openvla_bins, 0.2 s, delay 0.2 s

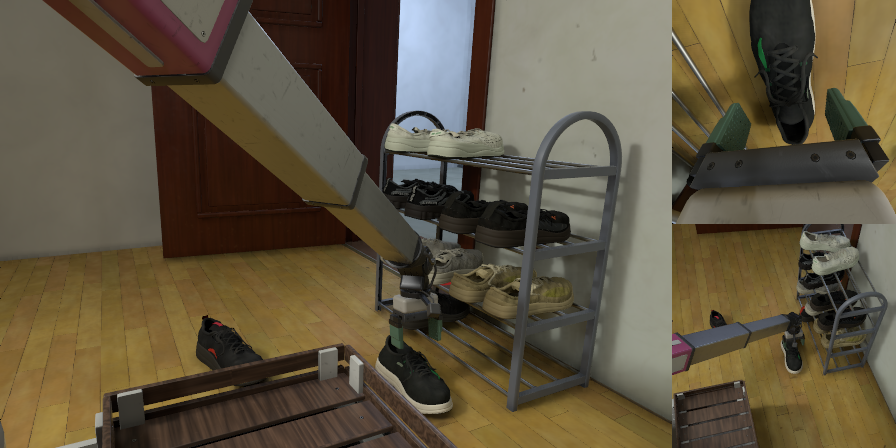R 190 268 1121, 4 99 10, -91 8 -40, 94. Camera 640, 1 -97 -23

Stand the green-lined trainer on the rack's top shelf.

128 129 128 128 128 128 254
